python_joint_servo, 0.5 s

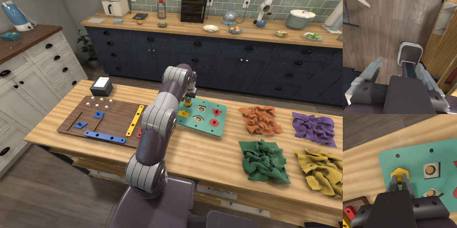R joints 98 50 16 64 0 39 -1, -19 -742 80, -3 -21 -98, -99 13 0, 15. L joints 10 -2 18 128 0 36 -10, 316 231 187, 0 0 -100, 0 -100 0, 94. Torso joints 722. Base. Head -78 51. Camera -44 -77 752, 13 -61 -78, -98 -21 0
right.servo_j([1.712, 0.865, 0.272, 1.119, 0.001, 0.675, -0.011])
right.gripper.move(0.015)
left.servo_j([0.170, -0.030, 0.308, 2.232, 0.002, 0.634, -0.172])
left.gripper.move(0.094)
torso.move(0.722)
base.move(0.000, 0.000, 0.000)
head.move(-1.363, 0.896)

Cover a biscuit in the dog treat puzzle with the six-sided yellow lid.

right.servo_j([1.709, 0.860, 0.292, 1.138, -0.011, 0.629, 0.015])
right.gripper.move(0.008)
